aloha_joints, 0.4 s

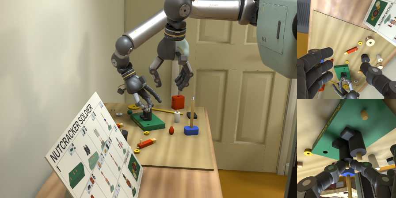R joints 96 13 -140 56 -64 62 -109, 549 -189 82, -48 24 -84, -50 -87 4, 6, tips 0 -10 144, 23 78 145, 0 14 147, -23 78 145. L joints 129 43 -120 110 -64 30 -17, 516 179 301, 3 -24 -97, 100 9 1, 45, tips 0 33 145, 23 -30 146, 0 -30 146, -23 -30 146. Torso joints 778. Base. Camera 668 1179 590, -8 -94 -32, -100 8 2
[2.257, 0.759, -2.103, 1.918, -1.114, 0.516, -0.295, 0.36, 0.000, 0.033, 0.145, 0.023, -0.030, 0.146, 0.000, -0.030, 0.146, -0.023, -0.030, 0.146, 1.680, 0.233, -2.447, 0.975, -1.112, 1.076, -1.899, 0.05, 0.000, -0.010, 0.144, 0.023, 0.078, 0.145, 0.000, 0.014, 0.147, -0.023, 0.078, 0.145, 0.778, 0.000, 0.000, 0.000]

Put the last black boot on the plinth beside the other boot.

[2.258, 0.760, -2.102, 1.920, -1.114, 0.516, -0.293, 0.36, 0.000, 0.032, 0.144, 0.023, -0.030, 0.146, 0.000, -0.030, 0.146, -0.023, -0.030, 0.146, 1.685, 0.179, -2.517, 0.953, -1.091, 1.120, -1.961, 0.00, 0.000, 0.002, 0.138, 0.023, 0.078, 0.145, 0.000, -0.009, 0.136, -0.023, 0.078, 0.145, 0.778, 0.000, 0.000, 0.000]
